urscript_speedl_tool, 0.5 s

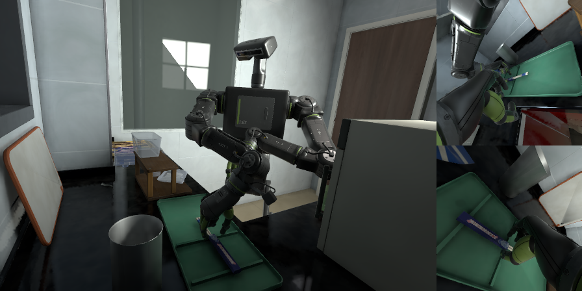R 16 373 533, -2 97 23, -91 8 -42, 20, tips 15 22 124, 16 71 125, 6 44 74, -10 40 66, -21 39 60. L 79 309 744, -7 93 -35, 51 33 79, 19, tips 17 -23 107, 17 -70 107, 6 -43 74, -10 -40 66, -22 -39 59. Base. Camera 1214, 2 23 97, 100 -7 0

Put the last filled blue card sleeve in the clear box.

speedl(in_tool([0.011, 0.004, 0.030, -0.03, 0.00, -0.11]), a=5) # right
rq_move(201) # right
set_thumb([0.000, 0.000, 0.000]) # right
set_index([0.000, 0.000, 0.000]) # right
set_middle([0.000, 0.000, 0.000]) # right
set_ring([0.000, 0.000, 0.000]) # right
set_little([0.000, 0.000, 0.000]) # right
speedl(in_tool([0.000, 0.000, 0.000, 0.00, 0.00, 0.00]), a=5) # left
rq_move(204) # left
set_thumb([0.000, 0.000, 0.000]) # left
set_index([0.000, 0.000, 0.000]) # left
set_middle([0.000, 0.000, 0.000]) # left
set_ring([0.000, 0.000, 0.000]) # left
set_little([0.000, 0.000, 0.000]) # left
set_base([0.000, 0.000, 0.000])
